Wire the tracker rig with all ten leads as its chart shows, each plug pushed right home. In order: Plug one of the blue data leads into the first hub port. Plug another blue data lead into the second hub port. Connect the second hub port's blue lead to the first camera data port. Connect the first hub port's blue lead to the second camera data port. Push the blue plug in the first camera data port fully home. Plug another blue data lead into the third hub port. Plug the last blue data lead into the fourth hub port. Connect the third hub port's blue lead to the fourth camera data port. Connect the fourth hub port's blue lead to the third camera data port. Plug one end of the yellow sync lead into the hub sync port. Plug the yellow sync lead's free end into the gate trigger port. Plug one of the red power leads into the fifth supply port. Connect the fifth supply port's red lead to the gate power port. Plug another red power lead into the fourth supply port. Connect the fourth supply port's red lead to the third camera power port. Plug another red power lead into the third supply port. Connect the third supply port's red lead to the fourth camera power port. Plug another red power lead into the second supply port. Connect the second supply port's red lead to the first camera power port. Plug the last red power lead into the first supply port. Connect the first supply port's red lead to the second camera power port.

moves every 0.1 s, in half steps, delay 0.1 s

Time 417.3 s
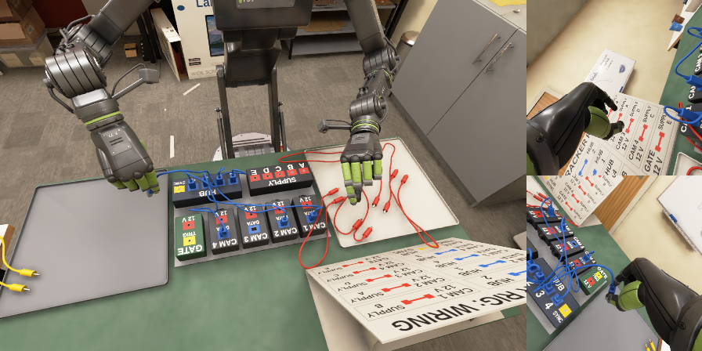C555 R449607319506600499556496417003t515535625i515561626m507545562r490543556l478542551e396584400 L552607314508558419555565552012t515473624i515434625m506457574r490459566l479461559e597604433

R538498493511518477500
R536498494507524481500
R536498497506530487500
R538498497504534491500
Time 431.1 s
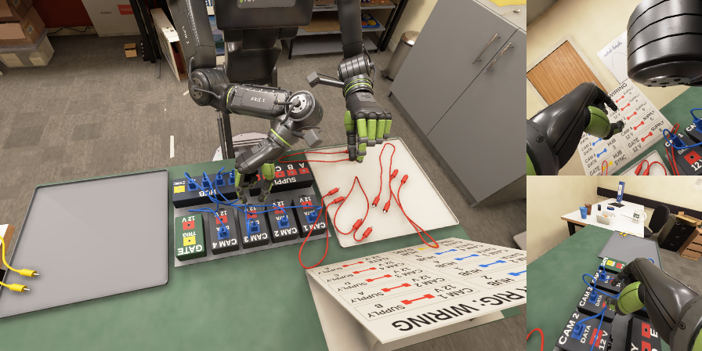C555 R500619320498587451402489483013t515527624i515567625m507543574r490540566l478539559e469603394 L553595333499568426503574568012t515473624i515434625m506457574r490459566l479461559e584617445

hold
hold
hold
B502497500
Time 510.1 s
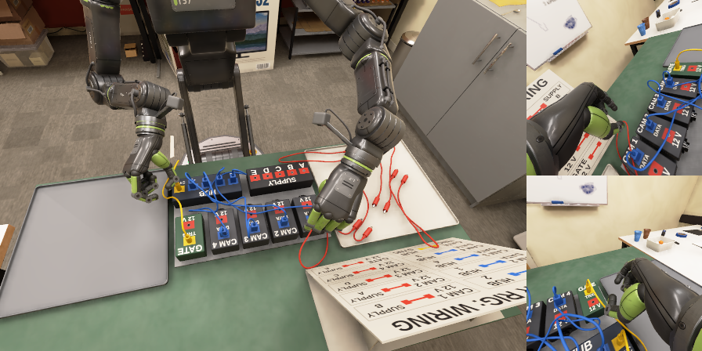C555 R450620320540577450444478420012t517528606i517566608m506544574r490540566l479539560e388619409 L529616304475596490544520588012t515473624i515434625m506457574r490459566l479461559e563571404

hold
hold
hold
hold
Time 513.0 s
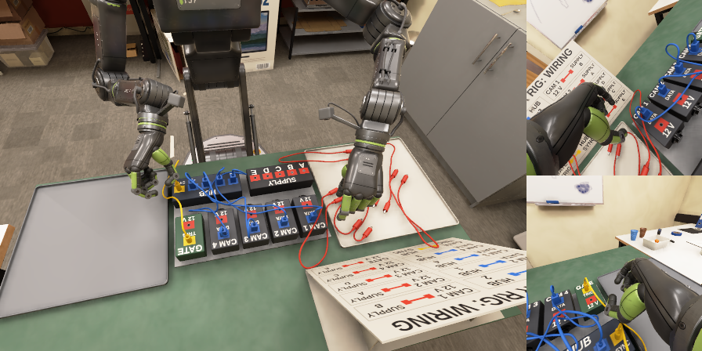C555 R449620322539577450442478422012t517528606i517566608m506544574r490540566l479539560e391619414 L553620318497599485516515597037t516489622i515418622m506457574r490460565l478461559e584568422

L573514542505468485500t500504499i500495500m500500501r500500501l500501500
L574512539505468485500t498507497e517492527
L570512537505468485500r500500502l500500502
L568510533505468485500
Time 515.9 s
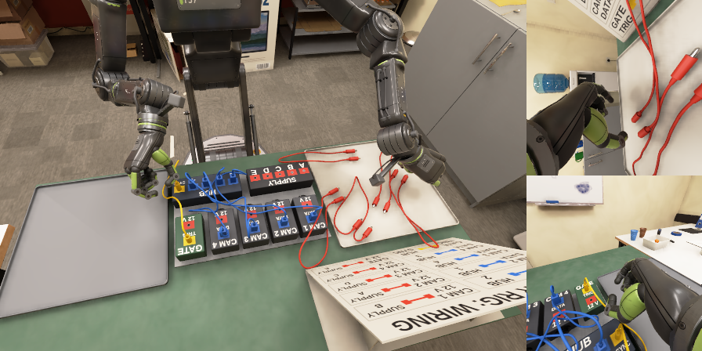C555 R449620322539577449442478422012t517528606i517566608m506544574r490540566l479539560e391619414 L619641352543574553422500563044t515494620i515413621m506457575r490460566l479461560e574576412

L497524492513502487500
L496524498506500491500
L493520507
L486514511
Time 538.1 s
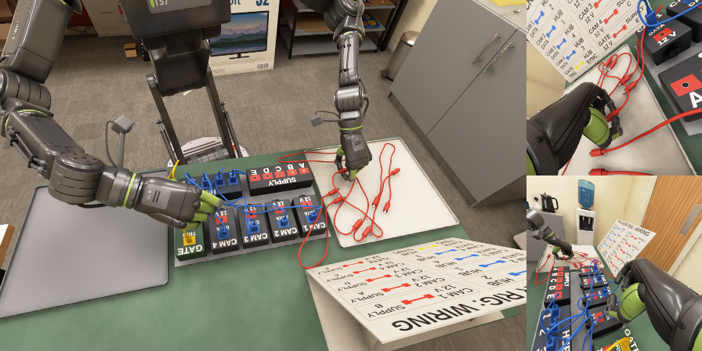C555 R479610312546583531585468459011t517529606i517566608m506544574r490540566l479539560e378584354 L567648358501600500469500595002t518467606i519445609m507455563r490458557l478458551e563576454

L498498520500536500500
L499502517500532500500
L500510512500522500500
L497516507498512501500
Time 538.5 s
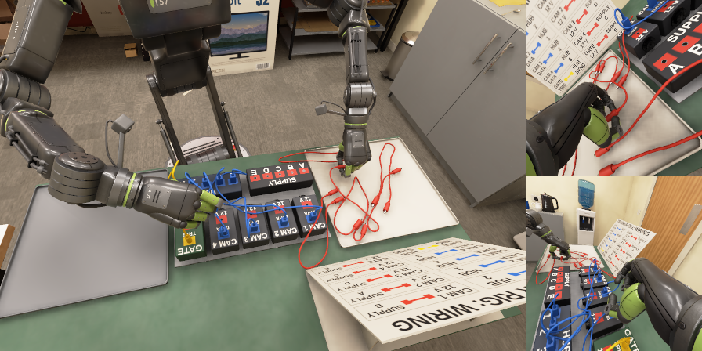C555 R479609312546583531585468459011t517529606i517566608m506544574r490540566l479539560e378584354 L567649361500600500494500600002t518467606i519445609m507455563r490458557l478458551e565573456

L496518505498506501500
L498514504
L499512503
L498506501
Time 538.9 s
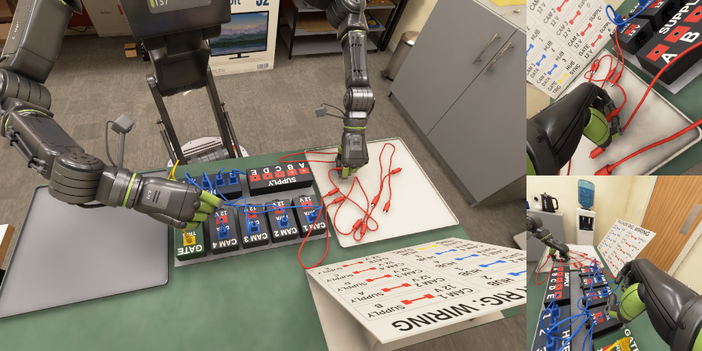C555 R479609312546583531585468459011t517529606i517566608m506544574r490540566l479539560e378584354 L567653362500600499497501600002t518467606i519445609m507455563r490458557l478458551e564575456

hold
hold
L498500501t500497498i501508496r500499499
L497498502503500498500t500497499i501506497m500500501r500499500l500500501
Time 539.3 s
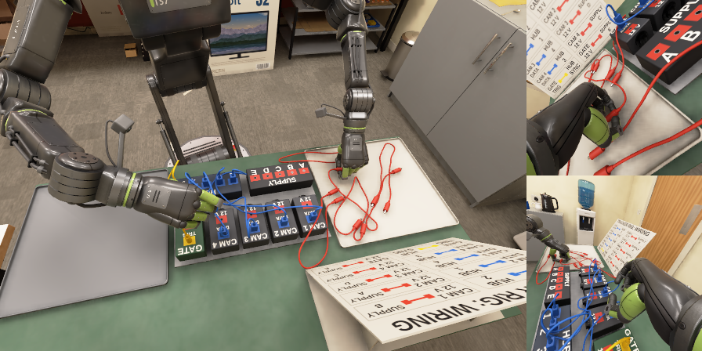C555 R479609312546583531585468459011t517529606i517566608m506544574r490540566l479539560e378584354 L567653362500600499497501600002t518467606i519445608m507455563r490458557l478458551e564575456

L497496502503500486500t500499499i500500498m500501506r500500503l501501503
L497498502502500473500t499500500i499495499m500502508r500502508l501502507
L497498502501500467500i499494499m500500506r500502505l500502505
L497496502501500467500t499501500i499495499m500500506l500501503
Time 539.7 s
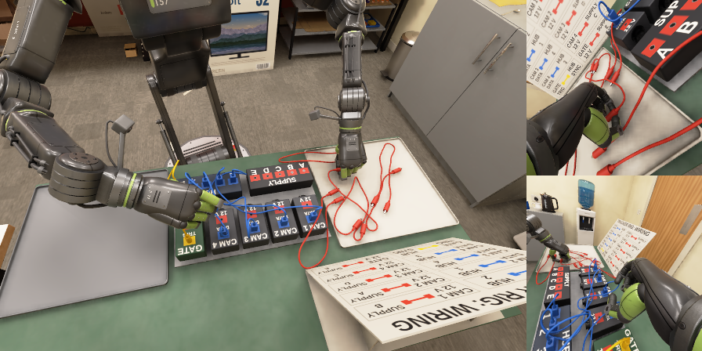C555 R479609312546583531585468459011t517529606i517566608m506544574r490540566l479539560e378584354 L567653362516599501497500600003t518467606i518441608m507457570r490459562l479460557e564575456

L498496501501500467500i499496500r500500502l500500502
L498496501501500467500
L497496499501500467500i500501500l500500502e491512489
L497496499501500467500t500499500i500501500r500501502
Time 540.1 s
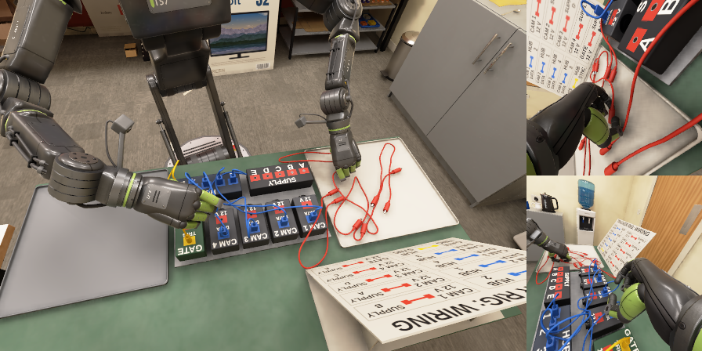C555 R479609312546583531585468459011t517529606i517566608m506544574r490540566l479539560e378584354 L568652362537593501497500600006t517468606i518437608m507457574r490459564l479461558e563578456

L498496501501500467500t501495498i501504498m500500499r500501500
L497498502501502467500t501491497i501507497m500500497r500500497l501500497
L497498502501502467500
L497500502501500467500t500496498i501504498m500500497
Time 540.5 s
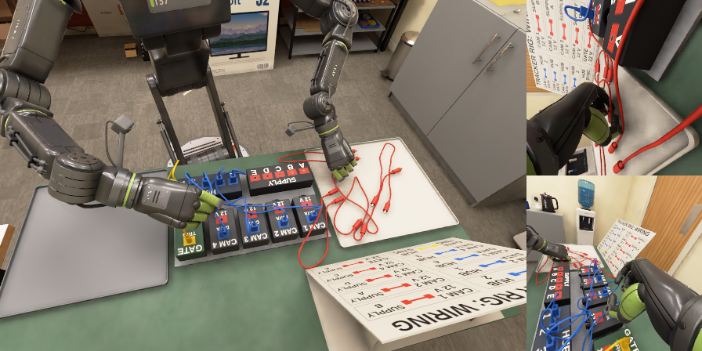C555 R479610312546583531585468459011t517529606i517566608m506544574r490540566l479539560e378584354 L568652362559581501497500600000t518463605i518441606m507457572r490460563l479461558e560581454

L496498500501500467500t499499500i500502500m500500497r500500497l501500498
L498498501502500468500t499500500i500501500m500500497l500500498
L499500503502500480500t500500501i500500501m500500497r500500497l500500498
L498500501m500499498r499499498l500499498
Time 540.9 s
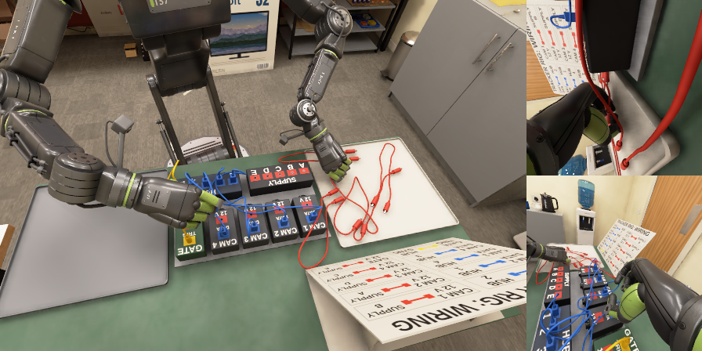C555 R479610312546583531585468459011t517529606i517566608m506544574r490540566l479539560e378584354 L568651362576565502497500600000t518462605i519442606m507457568r491460560l479461555e557586450

Lr499499499l500499499
Li500501500m500500501r499499501l500499500
L499498503r500500502l500500502
Lm500501503r500500502
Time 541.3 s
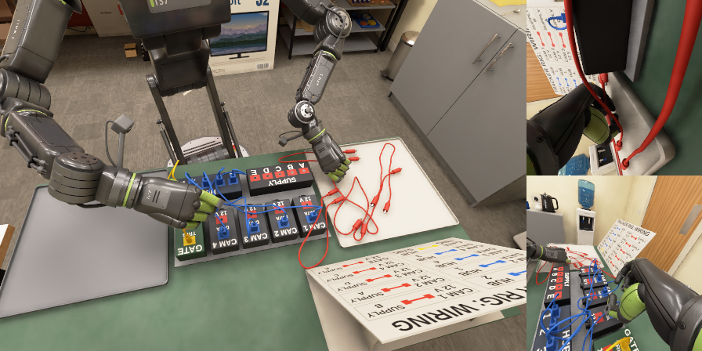C555 R479609312546583531585468459011t517529606i517566608m506544574r490540566l479539560e378584354 L568651362577564502497500600000t518462605i519442607m507456567r490459560l478459554e556586450

Lr500500502l501501502
L498500501i500500501m500500503r500500502
L498502501t500501501r500500502l501501502
hold
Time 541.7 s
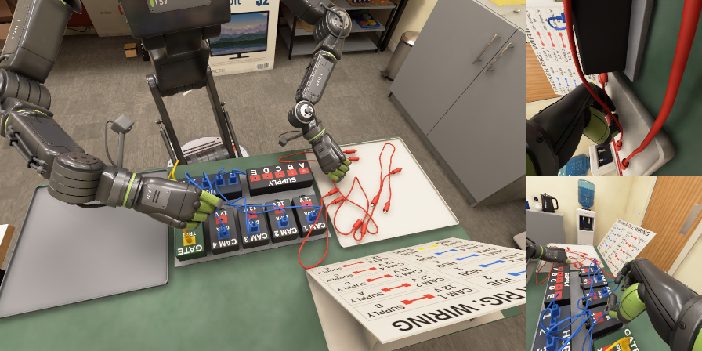C555 R478609312546583531585468459011t517529606i517566608m506544574r490540566l479539560e378584354 L568652362577564502497500600000t518462605i519442607m507457570r490459562l479461556e556586450

Lt500500501m500500502r500500502l500500501
hold
L499504503
hold
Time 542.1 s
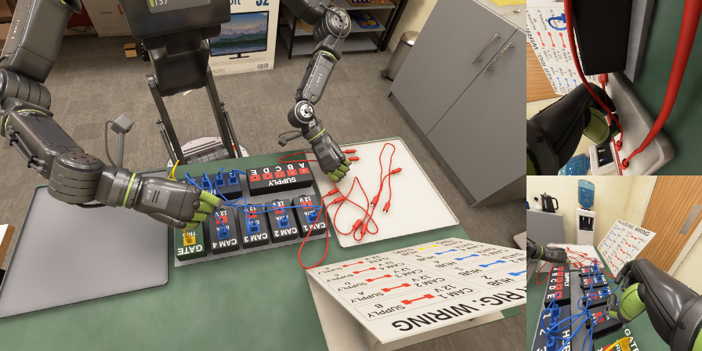C555 R478609312546583531585468459011t517529606i517566608m506544574r490540566l479539560e378584354 L568651362577564502497500600000t518462606i519442608m507457571r490459564l479461557e556586450

Lt501495498i501504498
L499504503500500500500t501488494i502510494m500499499r500500498l500500499
Lt502482489i503516489m500500497r500500497l501500498
Lt502484490i503517489
L498500504m500500497r500500497l501499498
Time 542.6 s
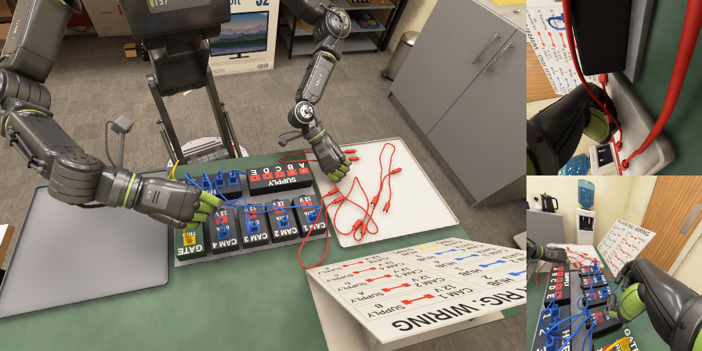C555 R479610312546583531585468459011t517529606i517566608m506544574r490540566l479539560e378584354 L568652361577564502497500600000t519456604i520446606m507456569r490459562l479461556e556587450

L498498504t502486491m500500497l500499498
L498492504t502485490i503516490m500500497r500500497l500500498
L499484503t502487491i503514491m500500497l500500498
L501472502t501490494i502510494m500500497r500499497l500499498e511484498
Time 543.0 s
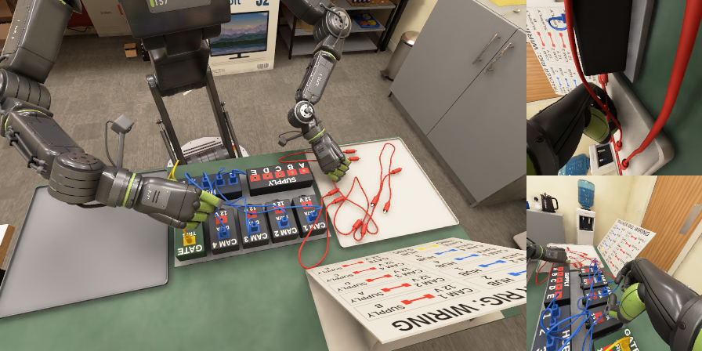C555 R479609312546583531585468459011t517529606i517566608m506544574r490540566l479539560e378584354 L568651362577564502497500600000t518456604i519446606m507456566r490459559l479460554e556586450

L501464502t500494497i501507497l500499498e512480500
L498466501i502507496m500499498e510484501
L498472501t501492495i502508495r500499499l500499499
L499484503t501490494i502510494m500499500
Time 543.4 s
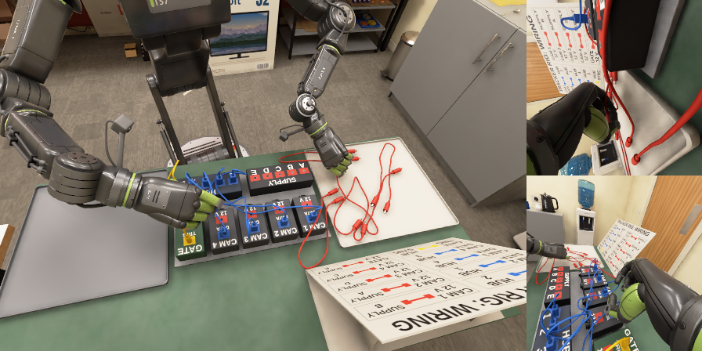C555 R479610312546583531585468459011t517529606i517566608m506544574r490540566l479539560e378584354 L568644362577564502497500600000t518457605i520447607m507456562r490458557l478459551e559582451

Lt501489493i500511493r499499499
L498496501
hold
Lr500499500
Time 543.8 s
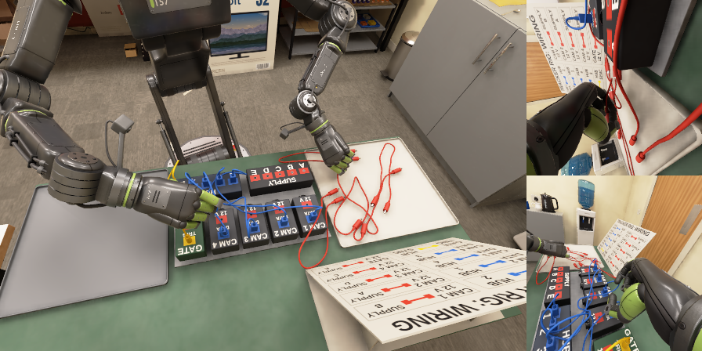C555 R479609312546583531585468459011t517529606i517566608m506544574r490540566l479539560e378584354 L568643362577564502497500600000t517456605i520447607m507455562r490457556l478458551e559582451

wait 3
L498496501
hold
hold
L500498500
Lt502492495i501508495m500500501r500500501l500500501
Lt501502499i500499498m500501505r500502503l501502504
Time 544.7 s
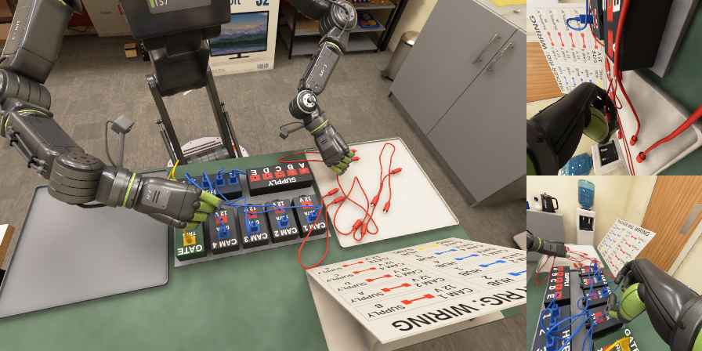C555 R479609312546583531585468459011t517529606i517566608m506544574r490540566l479539560e378584354 L568643362577564502497500600000t517456605i520447607m507455563r490457556l478458551e559582451

Lt500513502i498489500m499502508r500501505l501502506
Lt500516502i498486501m499501506r500502507l501502506
Lm500500504r500501506l500501504
Lm500500502r500501504l500501503
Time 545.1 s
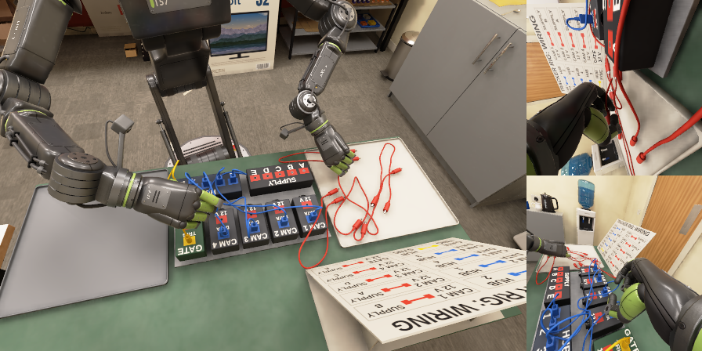C555 R479609312546583531585468459011t517529606i517566608m506544574r490540566l479539560e378584354 L568643362577564502497500600004t517466606i518438607m506457570r490458561l479460556e559582450

Lm500500504l500500502
Lr500500501
L499496503499500503500r500500501
L499492503500500507500
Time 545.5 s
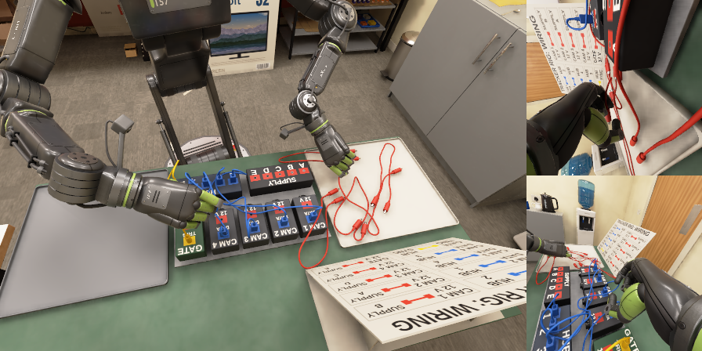C555 R479610312546583531585468459011t517529606i517566608m506544574r490540566l479539560e378584354 L568643362576564502497500600013t517473606i517433608m506457574r490459565l478461560e559582451

L501484502499500517500m500500501
L503478501499500524500
L504474502499500529500
L504472502500500531500i500501500
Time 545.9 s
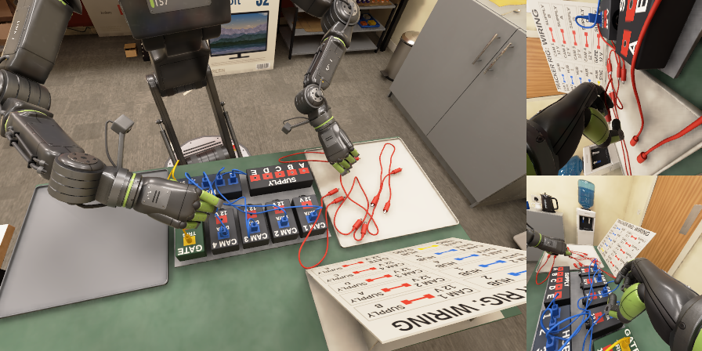C555 R479609312546583531585468459011t517529606i517566608m506544574r490540566l479539560e378584354 L568640362567575502497500600013t517473606i517433608m506457574r490459566l478461560e562578454

L504472502498500532500
L503474501498500532500m500499500
L501478502500500526500
L501484502499500517500
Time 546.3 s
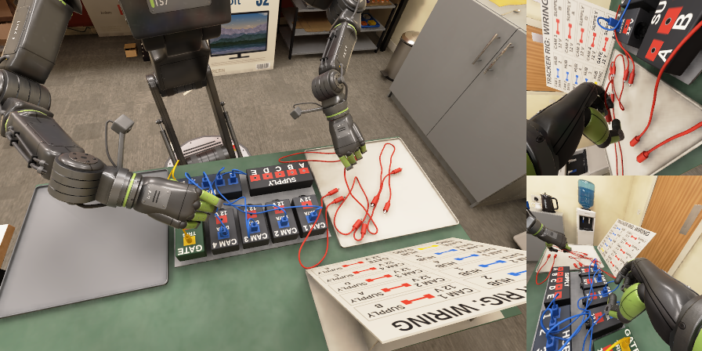C555 R479609312546583531585468459011t517529606i517566608m506544574r490540566l479539560e378584354 L568636362550587501497500600013t517473607i517433608m506457574r490459566l478461560e565574457

L501490502499500510500
hold
hold
L497496499
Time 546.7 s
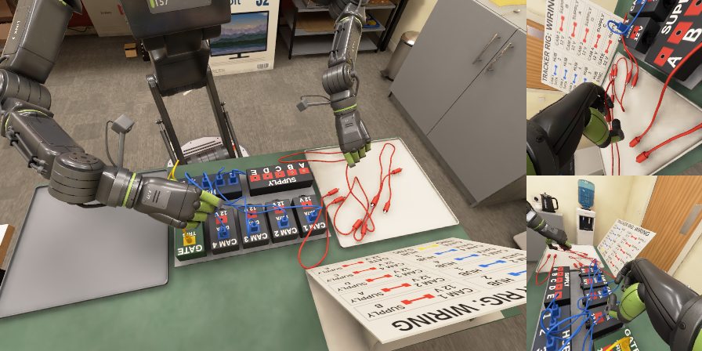C555 R479609312546583531585468459011t517529606i517566608m506544574r490540566l479539560e378584354 L568634362542591501497500600013t517473607i517433608m506456574r490459566l478461560e566572458

L498486489499500503500
L499472475500500504500
L500454455501500509500
L503438440500498514500i500500499e495472449
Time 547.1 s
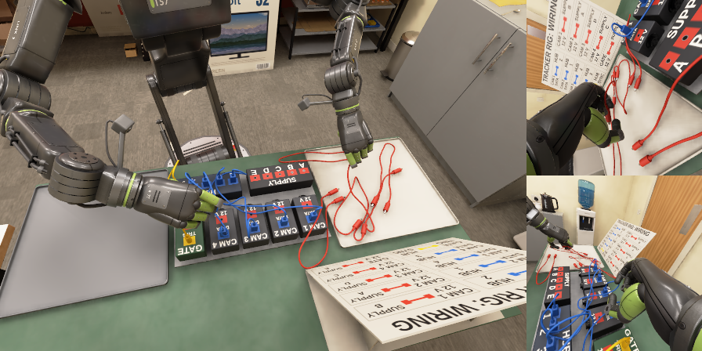C555 R479609312546583531585468459011t517529606i517566608m506544574r490540566l479539560e378584354 L568631359540592501497500600013t517473607i517433608m506456574r490459566l478461560e565571456

L501430433499500517500
L499432434499500517500
L499448449500500512500m500501500
L499462468500500507500
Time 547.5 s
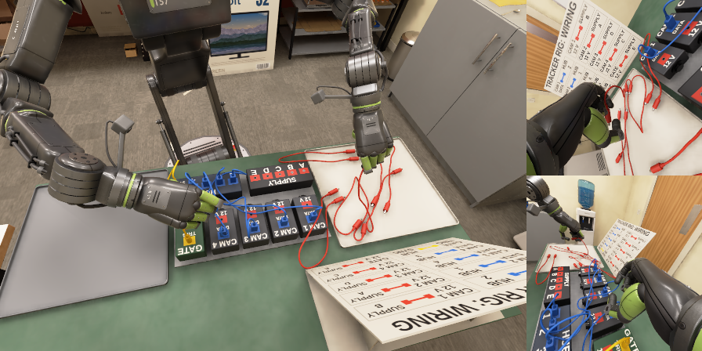C555 R479610312546583531585468459011t517529606i517566608m506544574r490540566l479539560e378584354 L569618345529596501497500600013t517473606i517433607m506456574r490459566l478461560e564565444

L499480487
Li500500501
L499498503
hold
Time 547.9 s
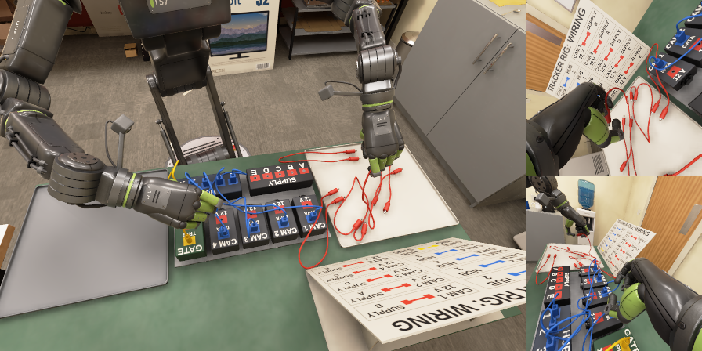C555 R479609312546583531585468459011t517529606i517566608m506544574r490540566l479539560e378584354 L569613340526597501497500600013t517473606i517433607m506457574r490459566l478461560e562563440

hold
hold
hold
B501501499
B501502498
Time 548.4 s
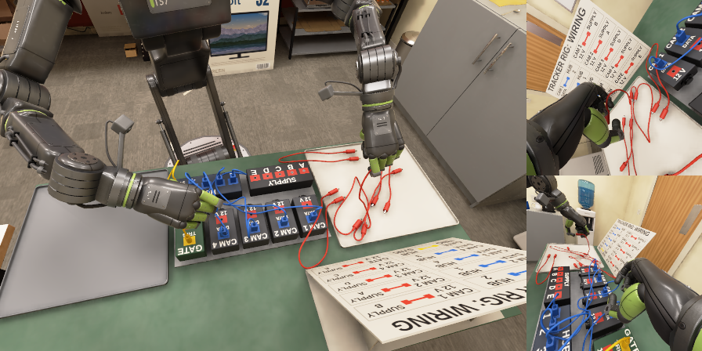C555 R479610312546583531585468459011t517529606i517566608m506544574r490540566l479539560e378584354 L569613340526597501497500600013t517473606i517433608m506457574r490459566l478461560e562563440

B502503497
B502504496
B503505494
B503506493
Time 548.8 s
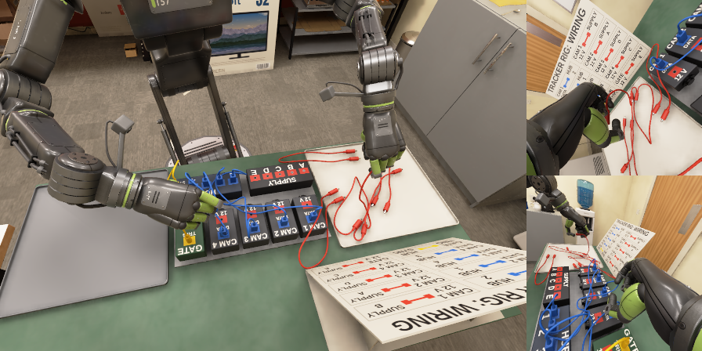C555 R479610311547583531585468458011t517529606i517566608m506544574r490540566l479539560e379584355 L569613339526597501498500600013t517473606i517433608m506457574r490459566l478461560e564563439

B504507493
B504508492
B505508492
Li500500499 B505508491
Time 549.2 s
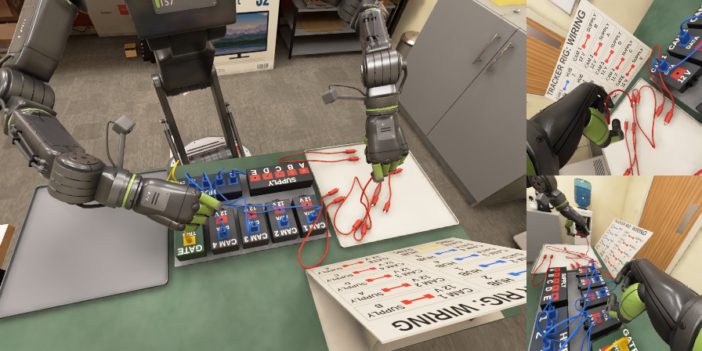C555 R479609310547583530584468456011t517529606i517566608m506544574r490540566l479539560e380584356 L570613336526597500500500600013t517473606i517433608m506457574r490459566l478461560e567563436

B505508491
B505509490
B505509490
B505509490
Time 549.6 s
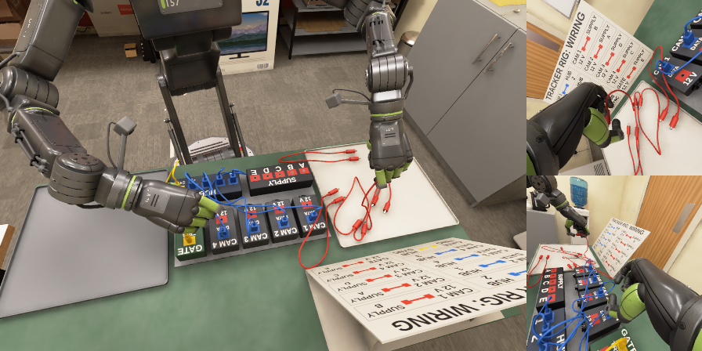C555 R479610309548583528583468454011t517529606i517566608m506544574r490540566l479539560e382584358 L571613331526597499503500600013t517473606i517433607m506457574r490459566l478461560e571563431

B505509491
B505509491
B505508491
Li499500501 B504508491
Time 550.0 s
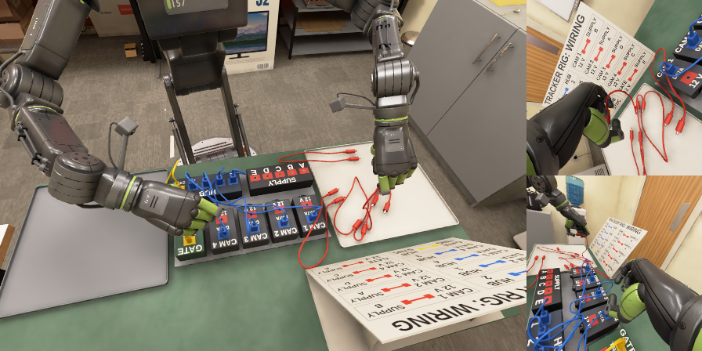C555 R479609307549583527581468451011t517529606i517566608m506544574r490540566l479539560e383584359 L572613327526597499506500600013t517473606i517433607m506457574r490459566l478461560e575563427

B504507492
B504507493
B503506494
B503505495
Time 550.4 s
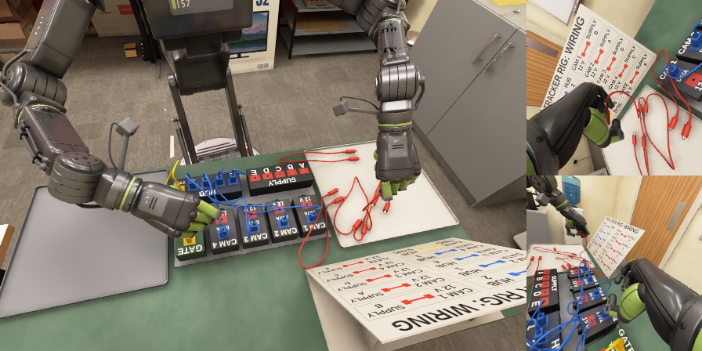C555 R479609306550583525580468450011t517529606i517566608m506544574r490540566l479539560e384584360 L572613324526597498508500600013t517473606i517433608m506457574r490459566l478461560e578563424

Li500500499 B502504496
B502503497
hold
B501501499
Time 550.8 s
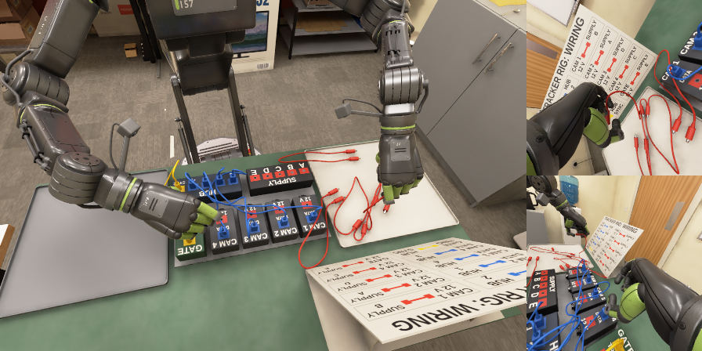C555 R480610306550583525579468449011t517529606i517566608m506544574r490540566l479539560e385584361 L573613323526597498509500600013t517473606i517433608m506457574r490459566l478461560e579563423

hold
B500501498
B501502497
B502504496
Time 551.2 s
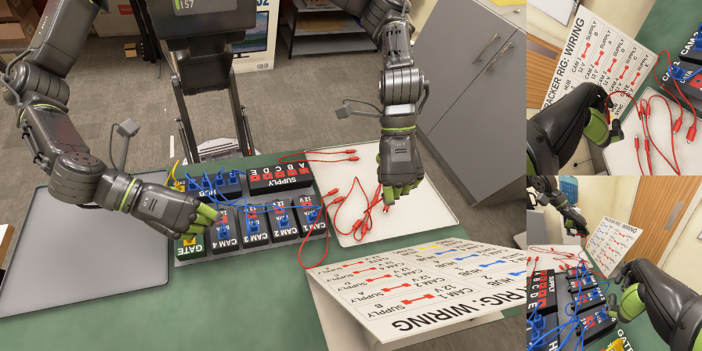C555 R479610306550583525579468448011t517529606i517566608m506544574r490540566l479539560e385584361 L572613322526597498510500600013t517473606i517433608m506457574r490459566l478461560e579563422

B503505496
Li500501500 B503505495
B503506493
B504507492
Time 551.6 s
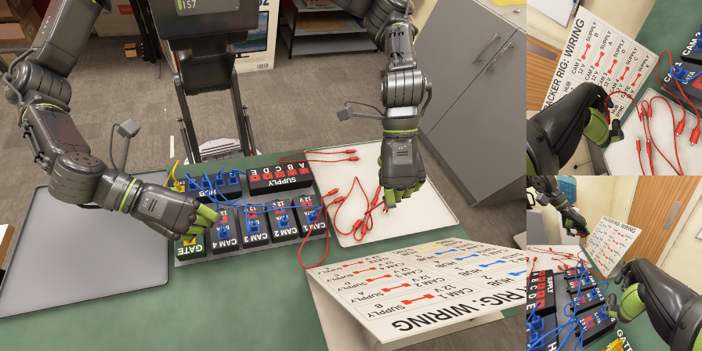C555 R480610305550583524578468447011t517529606i517566608m506544574r490540566l479539560e386584362 L573613320526597497511500599013t517473606i517433608m506457574r490459566l478461560e581563419

B505508492
L501498502 B505508491
B505508491
B505509491
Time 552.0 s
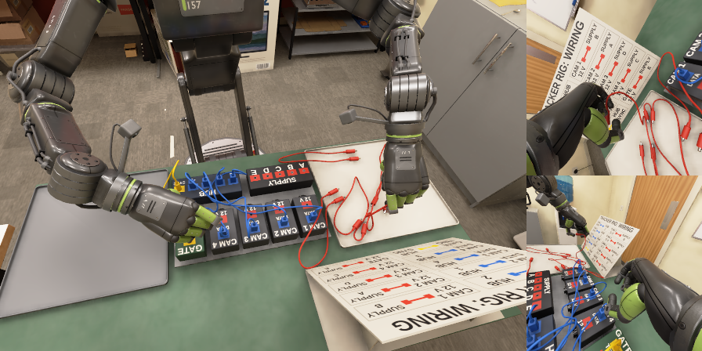C555 R479609304551583523577468445011t517529606i517566608m506544574r490540566l479539560e388584363 L573613317526597497514500599012t517473606i517433608m506457574r490459566l478461560e584563416

B505509490
Li499499500 B505509490
B505509490
B505509491
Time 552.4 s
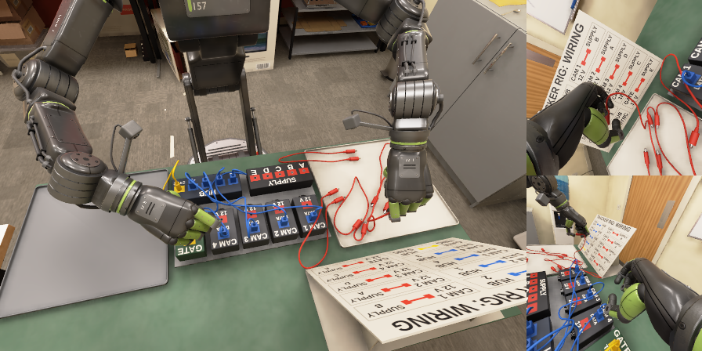C555 R479609302552583521576468443011t517529606i517566608m506544574r490540566l479539560e389584364 L573613312526597496517500599013t517473606i517433608m506457574r490459566l478461560e587563412

B505508491
B504508492
B504507492
Li500501500 B504506493
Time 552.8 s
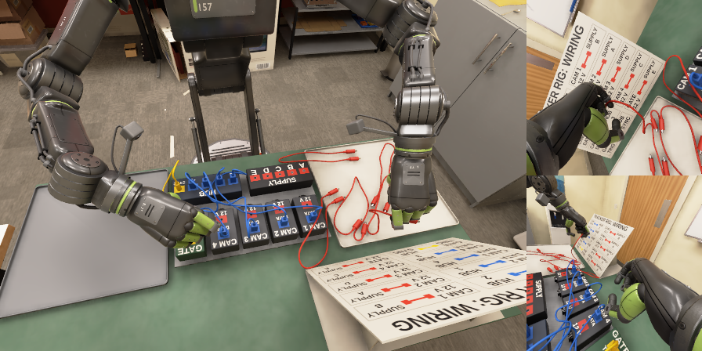C555 R480610301552583520574468441011t517529606i517566608m506544574r490540566l479539560e391584365 L574613308526597495520500598013t517473606i517432608m506457574r490459566l478461560e591563406

B503506494
B503505495
B502504496
B502503497
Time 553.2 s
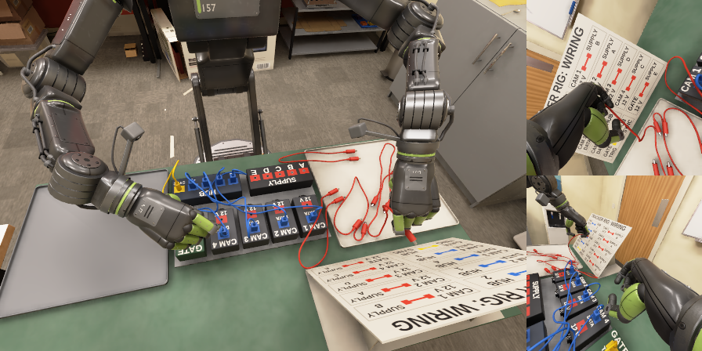C555 R479610300553583519573468440011t517529606i517566608m506544574r490540566l479539560e392584366 L574613306525597495521500598013t517473607i517433608m506457574r490459566l478461560e592563404

hold
B500501499
B501503497
B503505494
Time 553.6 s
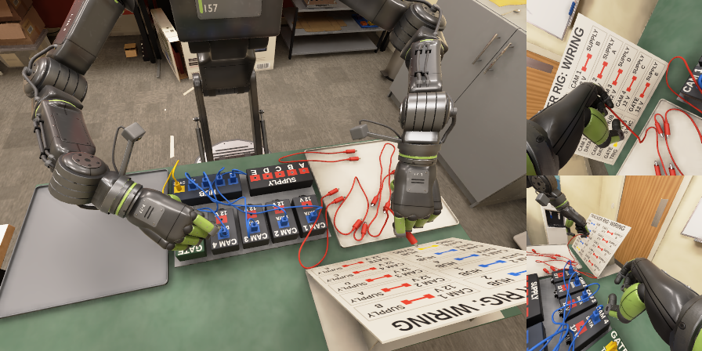C555 R479610300553583519572468439011t517529606i517566608m506544574r490540566l479539560e393584366 L574613305525597495522500598013t517473607i517433608m506457574r490459566l478461560e593563403

hold
hold
hold
hold
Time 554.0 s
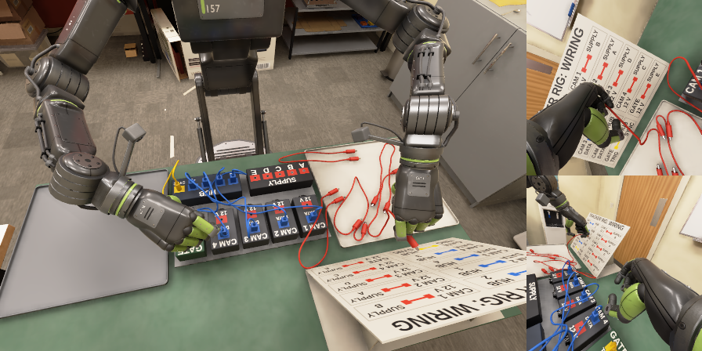C555 R480610299553583518572468438011t517529606i517566608m506544574r490540566l479539560e393584366 L574614303525597494523500597013t517473607i517433608m506457574r490459566l478461560e594563402

hold
hold
hold
hold
